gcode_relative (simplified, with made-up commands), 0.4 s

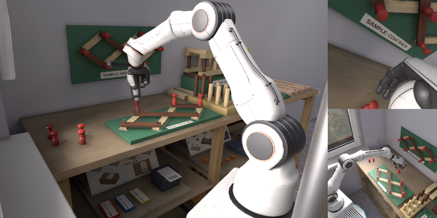R 780 -238 85, -1 -14 -99, 73 -68 9, 34, tips 21 38 176, 34 94 178, 9 94 178, -14 57 94, -30 55 85. Base. Camera -71 601 444, 59 -74 -34, -77 -63 3

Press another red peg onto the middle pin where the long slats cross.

G91 G1 X0.1 Y-0.5 Z-24.7 A0.0 B0.0 C0.0 S34.5
